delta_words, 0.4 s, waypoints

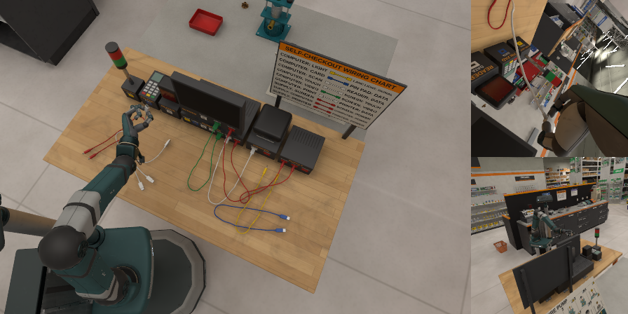R -326 950 543, 66 4 75, -74 -7 67, 5, tips 18 32 107, 18 59 108, 6 45 62. Base. Camera 2088, 0 94 35, 100 0 0

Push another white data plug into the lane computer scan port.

R left 1 up 103 near 9 tipaway 6 tipright 7 close 5t500505497i502490494m500500500 B500500500
